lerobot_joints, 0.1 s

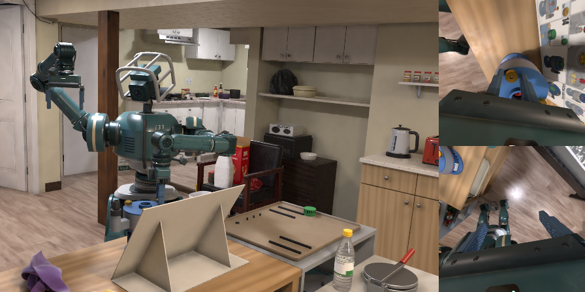R joints -1 134 40 98 -36 111 -144, 297 -292 467, 0 0 -100, 0 -100 0, 110. L joints 94 23 -85 79 -87 96 160, 521 89 177, 0 -1 -100, 97 22 0, 35. Torso joints 411. Base. Camera 2033 154 652, -98 9 -18, 8 100 5
{"right_j1.pos": -0.5, "right_j2.pos": 134.2, "right_j3.pos": 40.5, "right_j4.pos": 97.6, "right_j5.pos": -36.2, "right_j6.pos": 111.2, "right_j7.pos": -144.3, "right_grip.pos": 100, "left_j1.pos": 94.0, "left_j2.pos": 22.7, "left_j3.pos": -85.2, "left_j4.pos": 79.5, "left_j5.pos": -87.3, "left_j6.pos": 96.5, "left_j7.pos": 160.1, "left_grip.pos": 32, "t1.pos": 411.2, "forward.pos": 0.0, "left.pos": 0.0, "turn_left.pos": 0.0}

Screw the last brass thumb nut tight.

{"right_j1.pos": -0.5, "right_j2.pos": 134.2, "right_j3.pos": 40.5, "right_j4.pos": 97.6, "right_j5.pos": -36.2, "right_j6.pos": 111.2, "right_j7.pos": -144.3, "right_grip.pos": 100, "left_j1.pos": 93.9, "left_j2.pos": 22.7, "left_j3.pos": -85.2, "left_j4.pos": 79.5, "left_j5.pos": -87.3, "left_j6.pos": 96.5, "left_j7.pos": 160.0, "left_grip.pos": 14, "t1.pos": 411.2, "forward.pos": 0.0, "left.pos": 0.0, "turn_left.pos": 0.0}
